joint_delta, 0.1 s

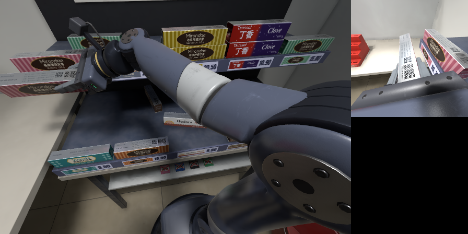R joints -29 5 83 64 56 89, 390 371 291, 15 93 -34, 95 -4 30, 39. Torso joints 232. Base. Head -10 46. Camera 19 140 493, 69 -12 -72, -17 -99 0

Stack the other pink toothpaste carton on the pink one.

R525556364477577605461
